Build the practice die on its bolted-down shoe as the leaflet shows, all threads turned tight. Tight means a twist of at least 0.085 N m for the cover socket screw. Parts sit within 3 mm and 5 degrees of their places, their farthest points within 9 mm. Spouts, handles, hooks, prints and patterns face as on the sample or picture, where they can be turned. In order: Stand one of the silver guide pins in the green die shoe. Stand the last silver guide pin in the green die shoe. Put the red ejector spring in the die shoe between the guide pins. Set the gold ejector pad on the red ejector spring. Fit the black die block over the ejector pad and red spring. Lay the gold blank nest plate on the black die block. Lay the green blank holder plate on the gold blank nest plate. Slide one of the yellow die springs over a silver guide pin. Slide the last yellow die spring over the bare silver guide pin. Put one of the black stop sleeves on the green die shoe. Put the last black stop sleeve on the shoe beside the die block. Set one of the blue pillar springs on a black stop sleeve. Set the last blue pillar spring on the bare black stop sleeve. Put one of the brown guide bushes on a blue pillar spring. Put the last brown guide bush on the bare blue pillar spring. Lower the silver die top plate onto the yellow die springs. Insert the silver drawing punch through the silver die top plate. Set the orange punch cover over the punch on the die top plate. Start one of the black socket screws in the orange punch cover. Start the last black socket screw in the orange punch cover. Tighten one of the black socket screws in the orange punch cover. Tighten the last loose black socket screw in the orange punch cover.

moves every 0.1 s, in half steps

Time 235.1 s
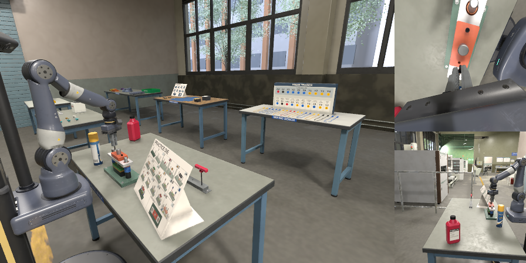C517 R379601534500600500469500405008e341496474

R504500500
hold
hold
hold
R502512500500500498500
R502522500502498498500
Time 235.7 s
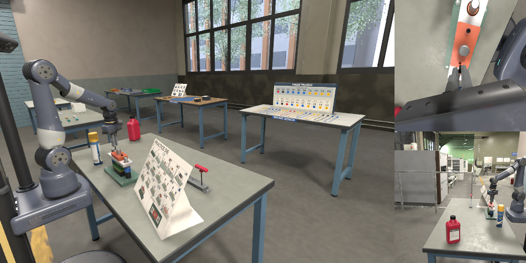C517 R380602534501600500469500405008e341496475

R502520500
R502512500
R500508498
R500506498
R500504498
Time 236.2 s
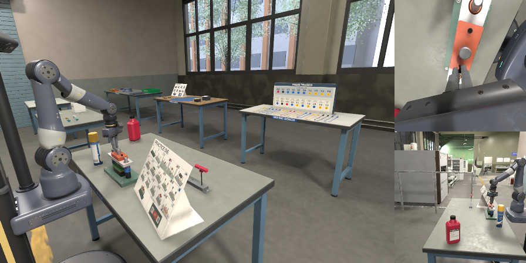C517 R380606534501600501470501405008e342497477

hold
hold
hold
R500512500
R500522500
R500520500
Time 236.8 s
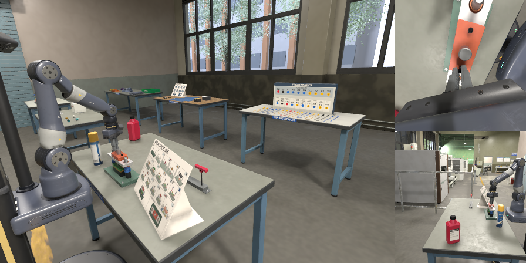C517 R380609534501600501470501405008e343497478

R500514498
R500510498
R502508498
hold
hold
